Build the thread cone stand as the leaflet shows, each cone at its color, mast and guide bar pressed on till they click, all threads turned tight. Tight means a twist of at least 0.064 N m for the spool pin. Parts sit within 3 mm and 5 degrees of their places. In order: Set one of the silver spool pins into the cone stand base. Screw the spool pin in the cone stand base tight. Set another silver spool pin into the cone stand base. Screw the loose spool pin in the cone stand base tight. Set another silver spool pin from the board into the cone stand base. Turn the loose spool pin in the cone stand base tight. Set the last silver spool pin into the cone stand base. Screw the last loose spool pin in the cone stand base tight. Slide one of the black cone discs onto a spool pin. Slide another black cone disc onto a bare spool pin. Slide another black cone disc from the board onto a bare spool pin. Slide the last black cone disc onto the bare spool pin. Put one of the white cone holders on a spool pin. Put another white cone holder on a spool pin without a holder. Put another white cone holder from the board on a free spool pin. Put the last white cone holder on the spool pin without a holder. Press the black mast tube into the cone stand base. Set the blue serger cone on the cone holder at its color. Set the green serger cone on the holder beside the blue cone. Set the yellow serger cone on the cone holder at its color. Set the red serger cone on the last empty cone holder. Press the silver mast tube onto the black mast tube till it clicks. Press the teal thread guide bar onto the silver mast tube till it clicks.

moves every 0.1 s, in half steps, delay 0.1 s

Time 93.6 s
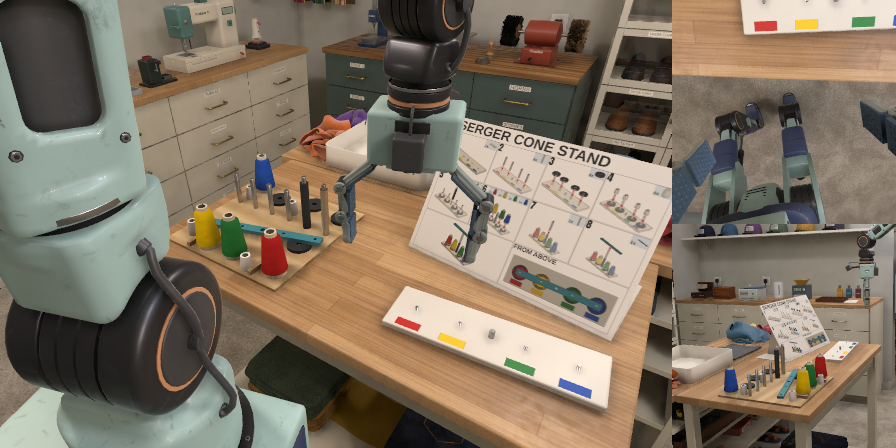C533 R520584363500600500595500470138e465470310

hold
B501501499
B503505496
B505511491
B508517486
B510521482
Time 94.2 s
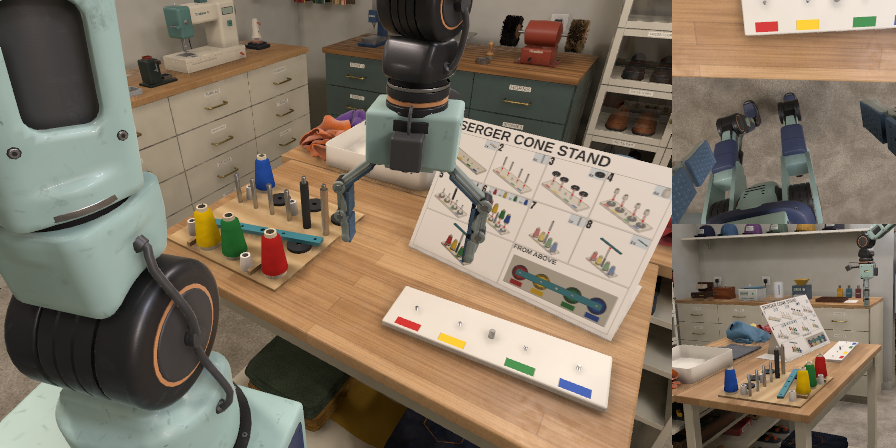C533 R519584364500600500595500469138e463470312

B513525479
B515528476
B517532473
B518534471
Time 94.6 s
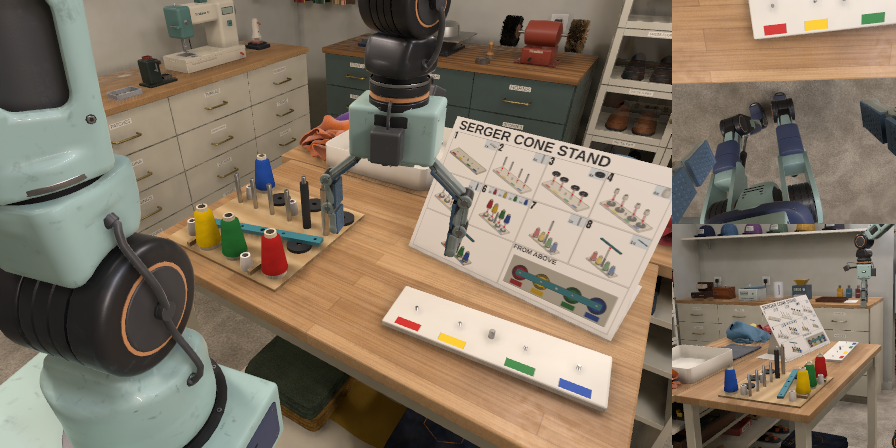C533 R515584367500600500593500464138e456470320

B518536469
B519536469
B519536469
B518535470
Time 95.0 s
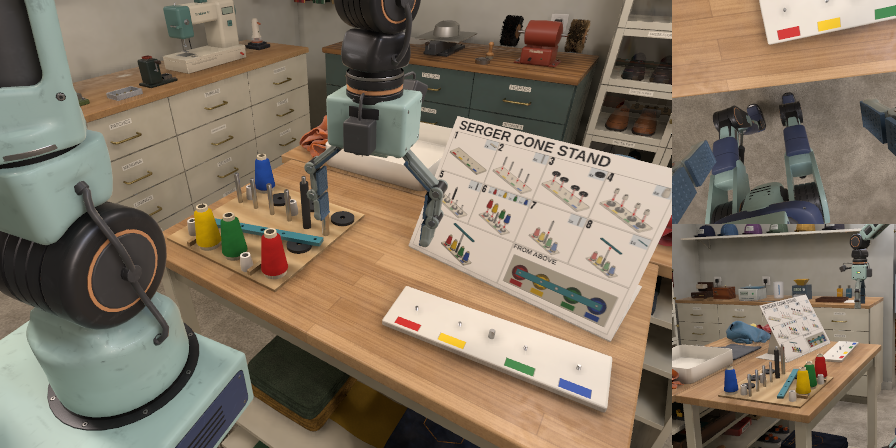C533 R508584375500600500589500455138e446470332

B517533472
B516531474
B514527476
B512523480
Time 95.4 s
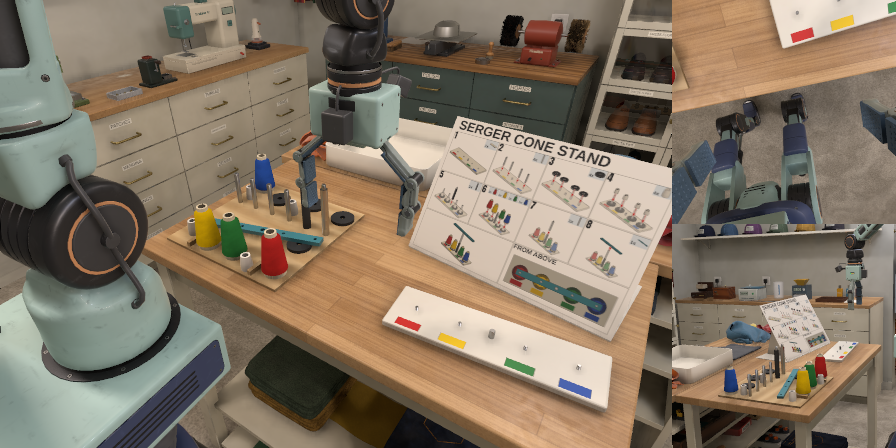C533 R503584382500600500585500447138e437470345

B510519484
B507515488
B504509492
hold
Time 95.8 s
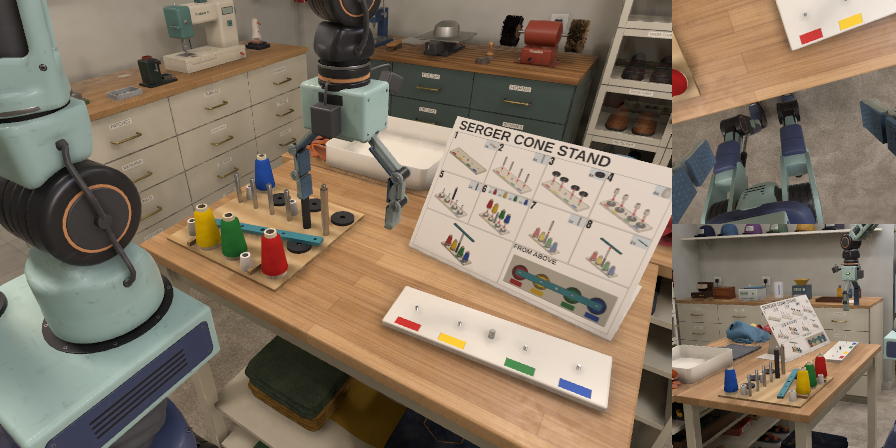C533 R501584387500600500582499443138e432470353

hold
hold
hold
hold
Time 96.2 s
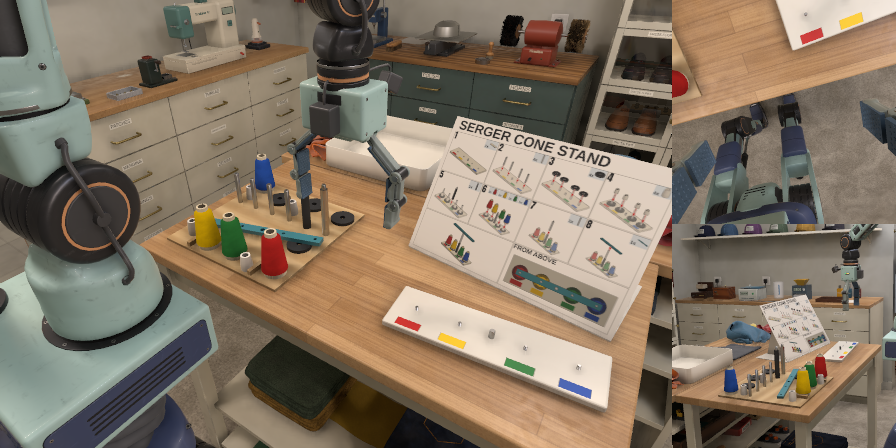C533 R500584387500600500582500442138e432470353

R492506519500504500460
R484510541500510500460
R476518567500514500460
R470522585500518500460
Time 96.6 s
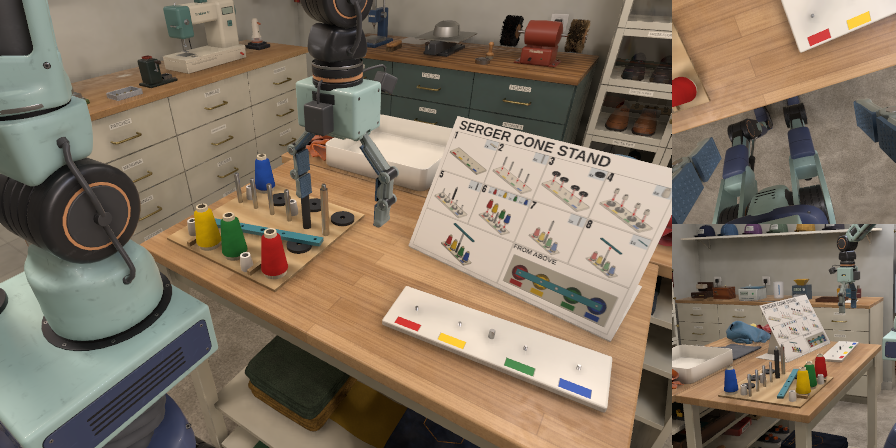C533 R498586393500600500579499438124e433470355

R464526600500522500460
R461526605500522500460
R460528608503524500460
R462528607503524500460
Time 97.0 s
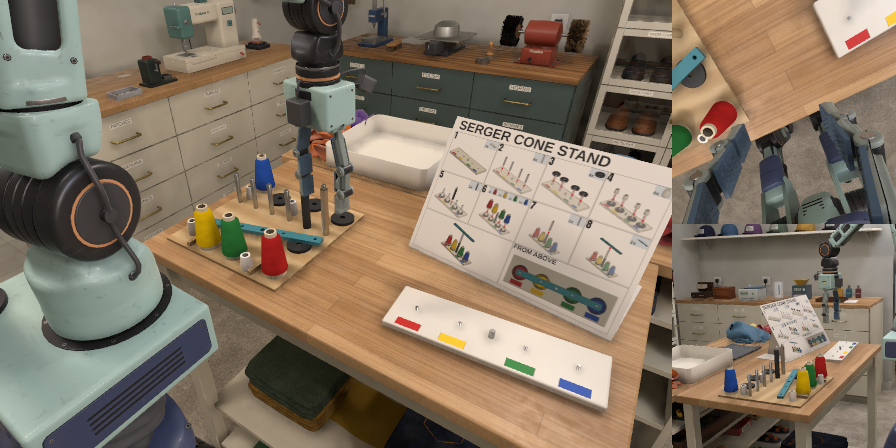C533 R491591415501600499568499427067e436471365

R461528605503524500470
R460528608502522499500
R460526608500522500500
R461526605501524502500
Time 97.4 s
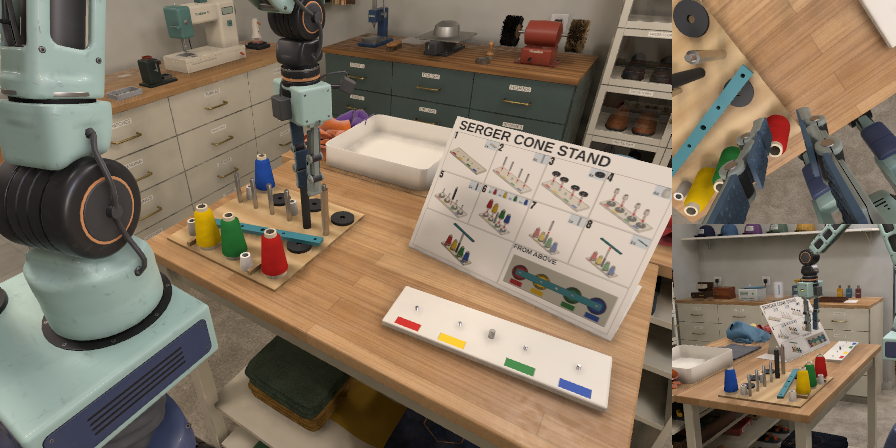C533 R482598438501600499554499416030e438475380

R462528607503524500500
R462528607503524500500
R461528605503524500500
R462530604503524500500
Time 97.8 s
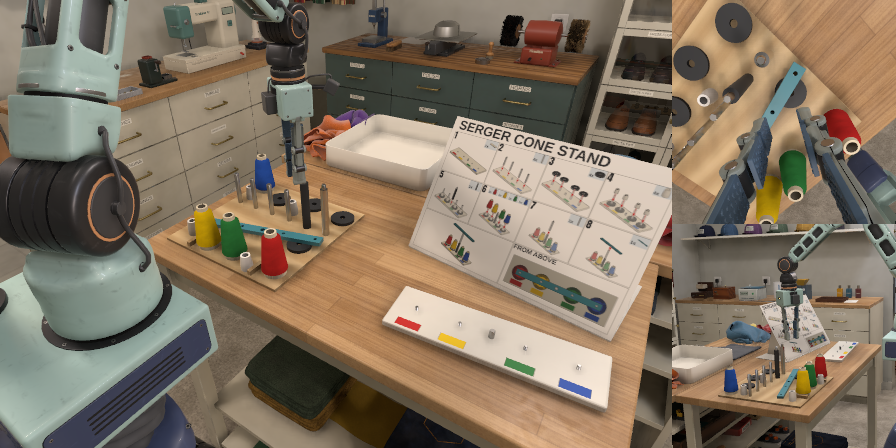C533 R475603458500600499540499408030e438482397

R468534594502520499500
R472540581502516499500e483550562
R481542553503512500500
R491536527503506500500
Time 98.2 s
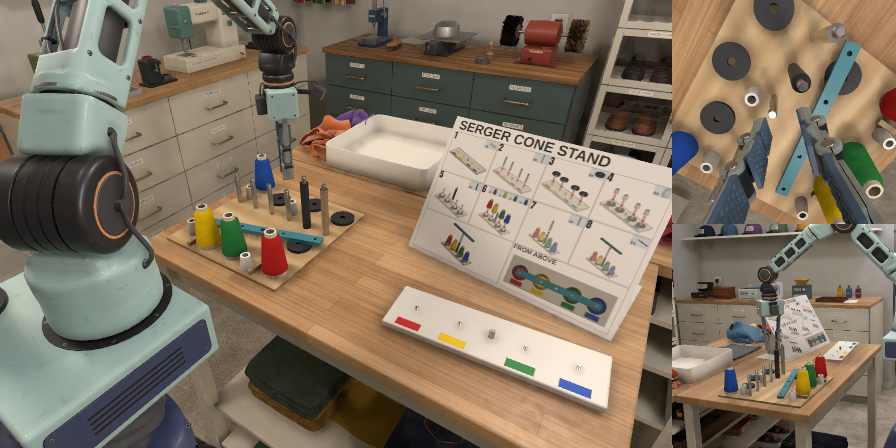C533 R467612480500600499524499403030e435493413

R499520508
hold
hold
hold
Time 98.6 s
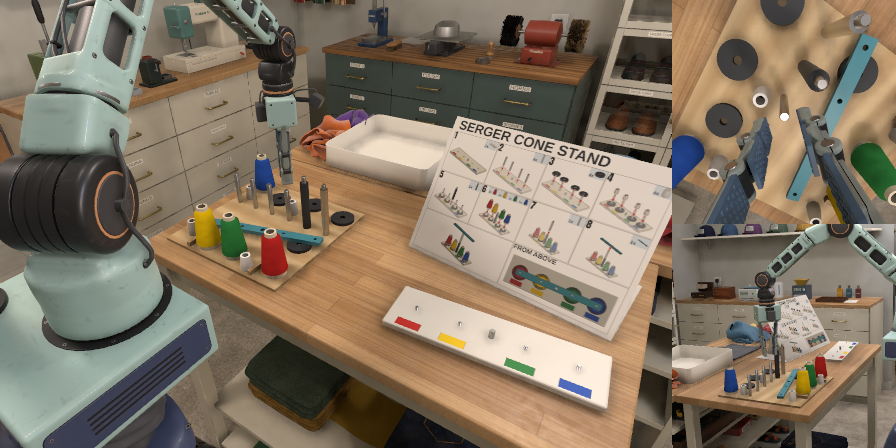C533 R466615482500600500523500403030e434497416

hold
hold
R498516501
R497534500
R497550500
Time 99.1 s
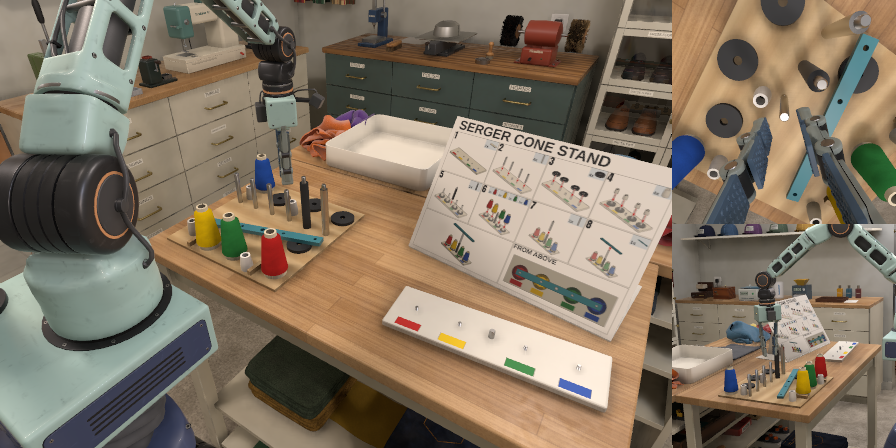C533 R466617482500600500523500403030e435497416

R498554501
R500550500
R500538500502500499470
R500522500
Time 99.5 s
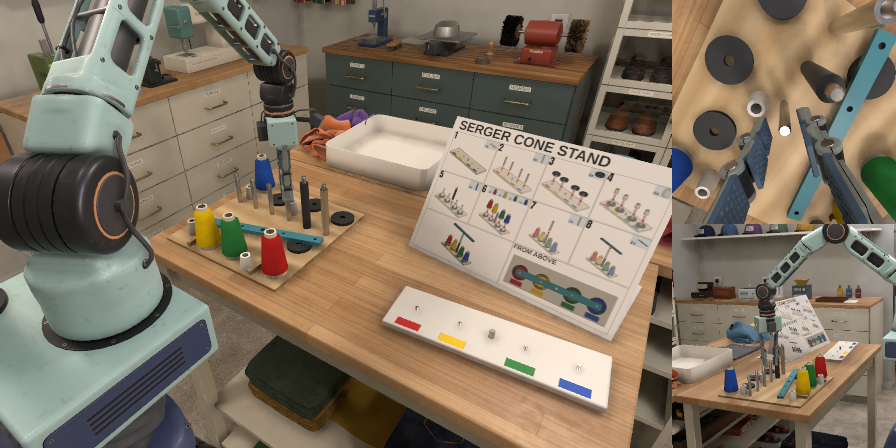C533 R466628482500600500523500403030e436502421

R500510500
hold
hold
hold
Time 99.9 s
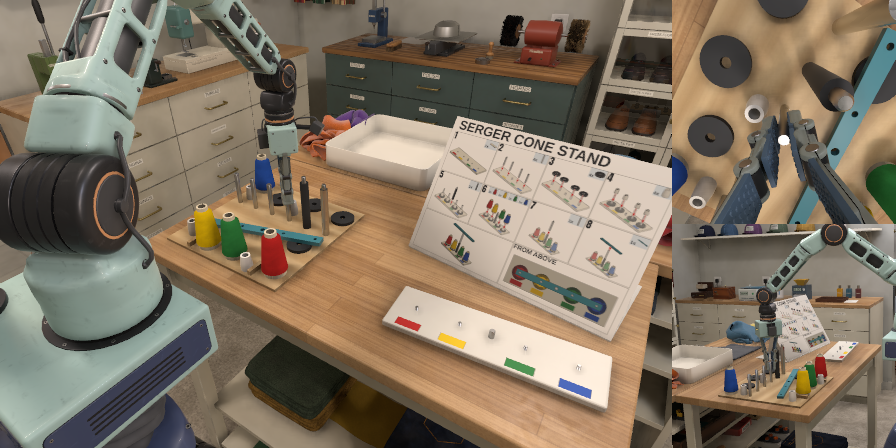C533 R466631482501600500523500403011e436504422

hold
R500476500
R500450500
R500418497
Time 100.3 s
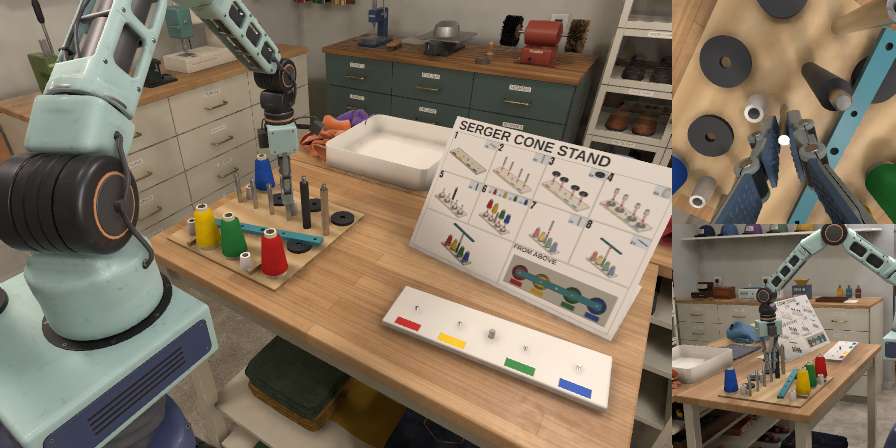C533 R466629482501600500523500403011e436503421

R505400491
R517406464
R534428433
R551454409
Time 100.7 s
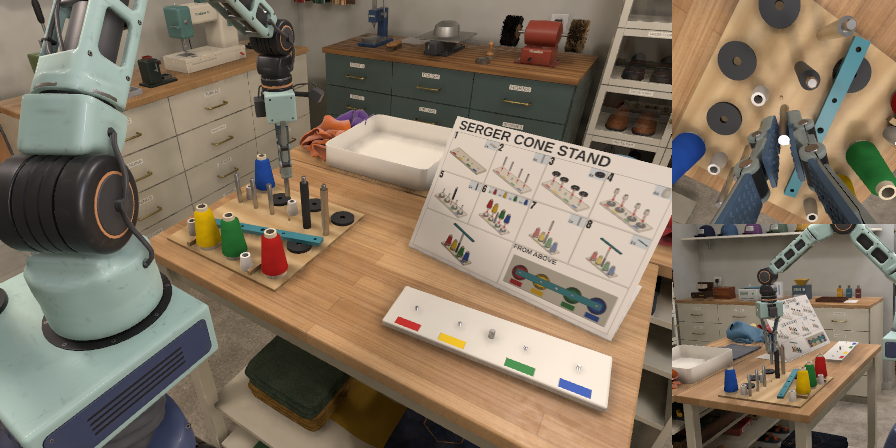C533 R468610479501600501523500403011e434493412

R559478397498502501500
R565496392
R568504393
R571508396
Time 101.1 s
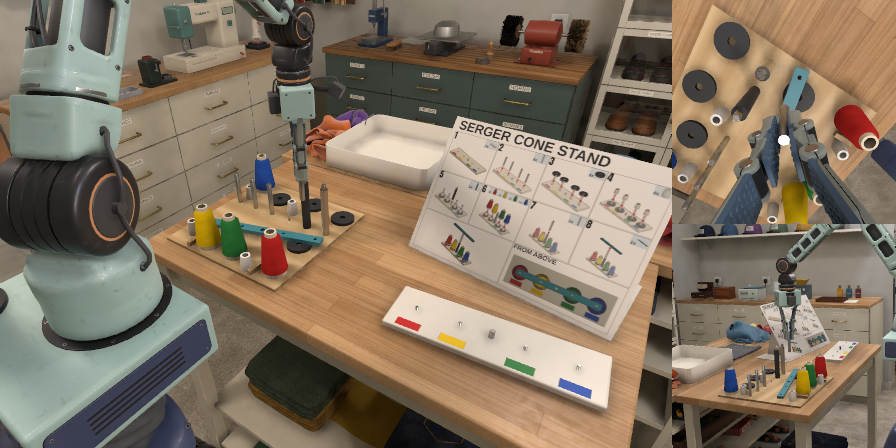C533 R478604460500600501522501402011e438483398

R573512399
R579514400
R580512404
R581512406
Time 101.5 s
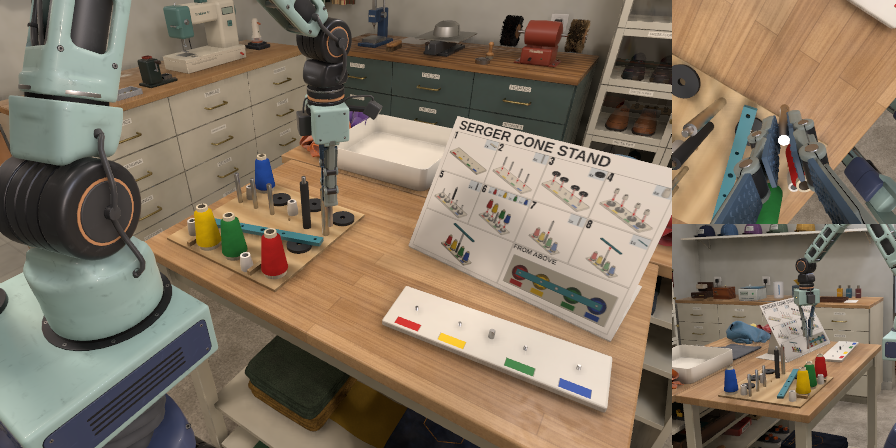C533 R495606435500600501522501402011e444480389

R585512407
R590512411
R593512414499496498500
R594512418499476498500
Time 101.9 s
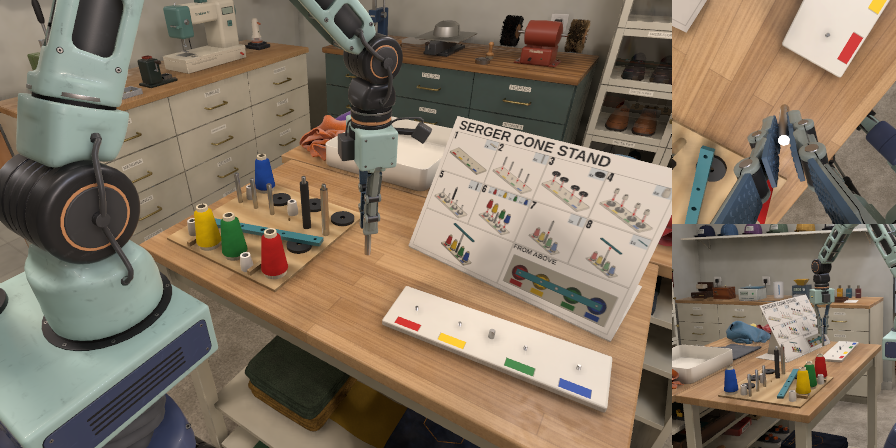C533 R513609414500600500522500402011e454481385

R596512422499452498500
R600512423499428498500
R601512425500408500500
R602512429502400499500
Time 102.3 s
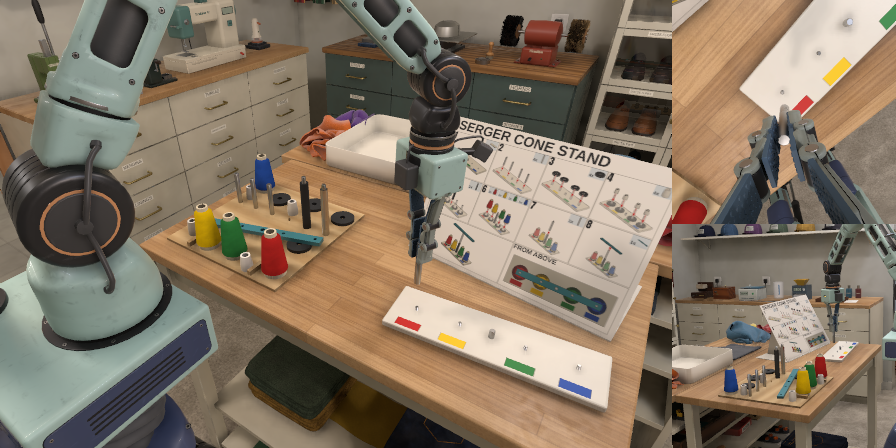C533 R531611399500600500546500411011e468486381

R606512431502398499500e576540460
R608512437500398497500
R611512440500398497500
R612512442500398497500
